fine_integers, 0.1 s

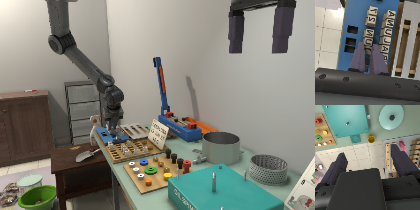R 339 -412 460, 0 0 -100, 0 -100 0, 94. L 236 397 72, 0 50 -87, 100 0 0, 16. Base. Camera -26 -740 455, 41 88 -23, 90 -43 -2
33946,-41243,45971,-31412,-10,-3,9400,23609,39685,7247,-19313,-19263,-5195,1592,0,0,0

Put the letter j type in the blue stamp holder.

33947,-41249,45975,-31411,-8,-3,9400,23633,39722,7044,-19315,-19249,-5185,992,-4,16,0
